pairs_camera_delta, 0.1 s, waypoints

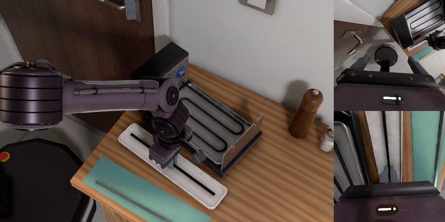R 11 132 1086, 2 56 83, -64 64 -42, 5. L -95 -267 985, 2 56 83, 23 80 -55, 110. Camera 992, -2 -56 -83

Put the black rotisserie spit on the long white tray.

R: position x=-1 y=+1 z=+2 rotation rx=+0.5 ry=+0.7 rz=-0.4 grip=+17 | L: position x=+0 y=+0 z=+0 rotation rx=-0.1 ry=+0.1 rz=-0.1
